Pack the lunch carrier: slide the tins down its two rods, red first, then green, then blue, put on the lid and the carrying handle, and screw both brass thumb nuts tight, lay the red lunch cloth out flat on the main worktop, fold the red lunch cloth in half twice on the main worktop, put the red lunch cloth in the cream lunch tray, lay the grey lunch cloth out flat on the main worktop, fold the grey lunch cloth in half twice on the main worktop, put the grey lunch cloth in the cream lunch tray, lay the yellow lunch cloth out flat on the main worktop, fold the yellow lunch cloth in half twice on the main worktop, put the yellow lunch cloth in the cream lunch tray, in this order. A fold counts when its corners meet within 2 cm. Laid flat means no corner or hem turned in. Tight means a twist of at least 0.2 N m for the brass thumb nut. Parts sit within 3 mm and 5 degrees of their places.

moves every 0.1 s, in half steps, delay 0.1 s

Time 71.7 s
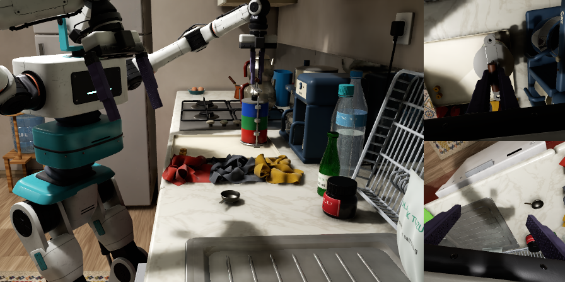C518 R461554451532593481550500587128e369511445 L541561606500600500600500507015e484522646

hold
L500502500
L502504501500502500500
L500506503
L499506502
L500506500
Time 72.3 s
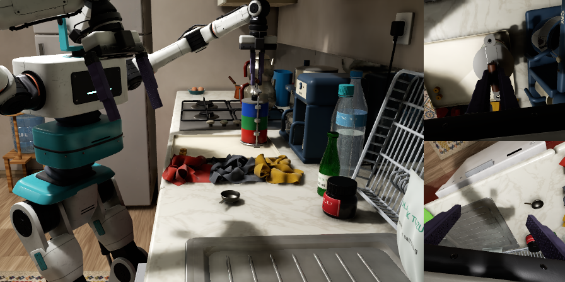C518 R461554451532593481550500587128e369511445 L541562607500600500600500506015e484523646

L500508500
L500508500
L500506500
L500506500
L500508500
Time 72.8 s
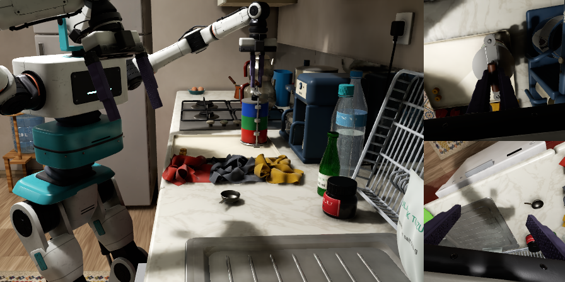C518 R461554451532593481550500587128e369511445 L541564607500600500600500506015e484524647

L500508500
L500506500
L500506500
L500508500
L500508500
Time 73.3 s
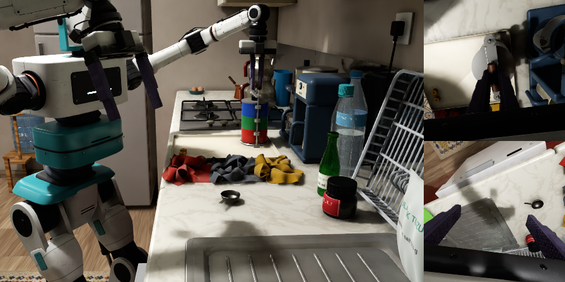C518 R461554451532593481550500587128e369511445 L541566607500600500600500506015e484525648

L500508500
L500508500
L500510500
L500514500
L502500501500500500500
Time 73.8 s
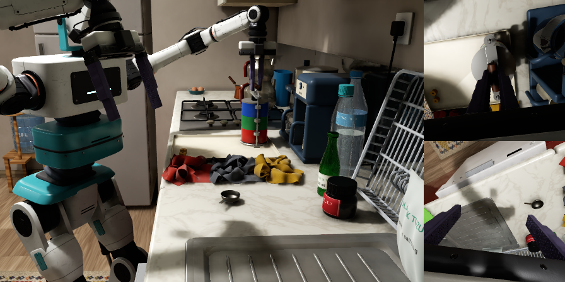C518 R460554451532593481550500587128e369511445 L541566606500600500600500506015e484525648

L500500500
hold
hold
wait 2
L500502500500500500517
hold
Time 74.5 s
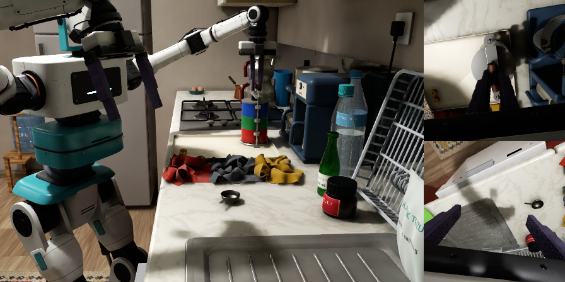C518 R461554451532593481550500587128e369511445 L541566606500600500600500506015e484525649

hold
hold
hold
hold
L501494493
L501488483
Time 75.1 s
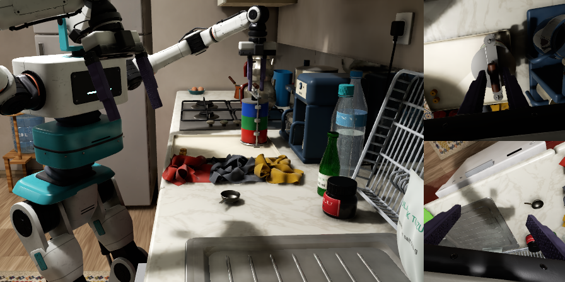C518 R461554451532593481550500587128e369511445 L541567606500600500600500506032e484525649

L501486467500500503500
L501488452
L500492443500500500500
L494496444
L473500455
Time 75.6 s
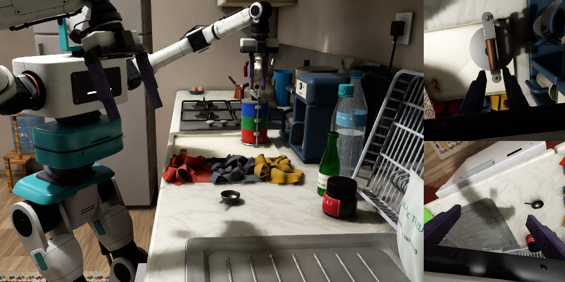C518 R461554451532593481550500587128e369511445 L541564595499600500600501506032e486523641

L452504467e490494515
L442504473
L443506475
L446518477500498500500
L449532484499494502500
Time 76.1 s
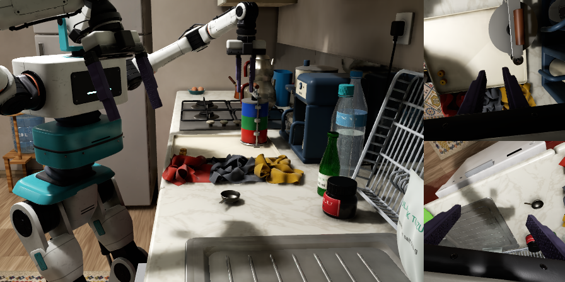C518 R460554451532593481550500587128e369511445 L528565586500600500600500506032e485522643

L450538488499494502500
L450538488499494502500
L450538485500494503500
L452538487500492503500
L452538487500492500500
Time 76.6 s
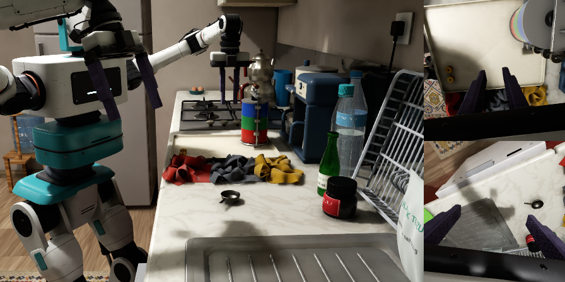C518 R461554451532593481550500587128e369511445 L514575582500600500599500513032e484525648

L450536488500494500500e494504513
L450536488499494502500e495502509
L450536485499494502500
L450538485499494502500
L452538487499494502500
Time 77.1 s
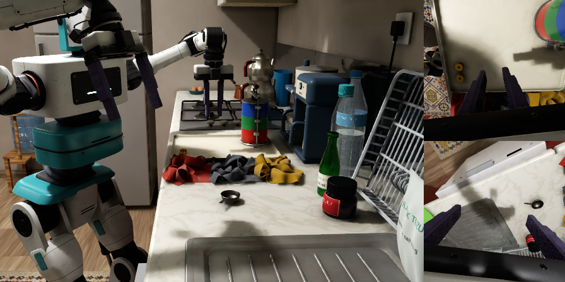C518 R461554451532593481550500587128e369511445 L500586578500600500598500519032e483527651

L450538488500494500500
L450538488502494501500
L452538487500494503500
L452538487499494502500
L450536485500492500500
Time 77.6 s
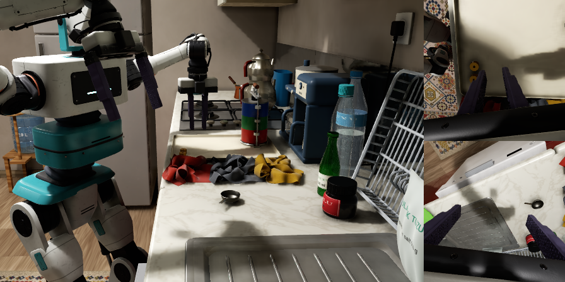C518 R461554451532593481550500587128e369511445 L487596575500600500597500525032e484529650

L452538487500492500500e508494481
L459542490e507498485
L469546493499498502500e509506486
L483552496499498502500e510512488
L491554498
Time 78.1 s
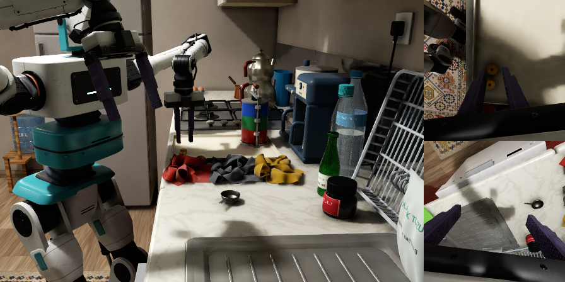C518 R461554451532593481550500587128e369511445 L476608572500600501596500530032e487529646

L497542500
L497526500
L500512500
L500504500
hold
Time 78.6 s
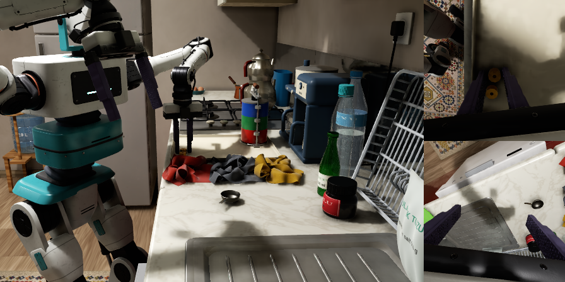C518 R461554451532593481550500587128e369511445 L475616572500600500595500530032e489532644

hold
hold
L500500500500500500468
hold
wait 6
L500490500
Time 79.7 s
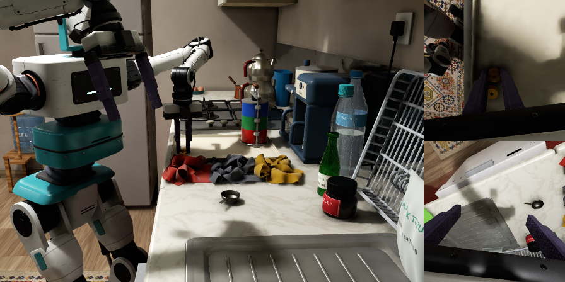C518 R461554451532593481550500587128e369511445 L475617572500600500595500530023e489532644

L502478501
L503462500
L506450499
L519446505500504500500
L532450511500506500500
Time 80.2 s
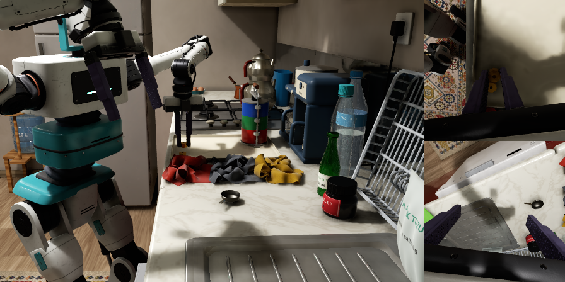C518 R461554451532593481550500587128e369511445 L476609572500600500595500530023e487530646

L538454513502508501500
L541454513500508500500
L543454514501510498500e489490514
L543456514501510498500e490488510
L541456513501508498500
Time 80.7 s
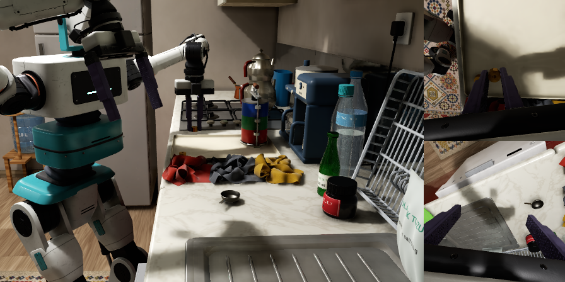C518 R461554451532593481550500587128e369511445 L486596576500600500597500522023e484529651

L544456512500508500500
L544454512500510500500
L543454514501510498500
L541454513501508498500
L542456511501508498500
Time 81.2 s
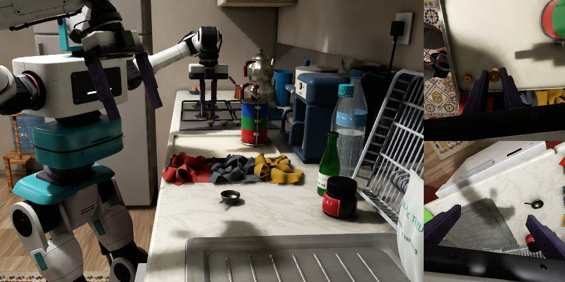C518 R461554451532593481550500587128e369511445 L498583579499600500599501513023e483527652

L543456514501510498500
L544456515500508500500
L549464516500504500500e498486493
L553474517501502498500
L556478520
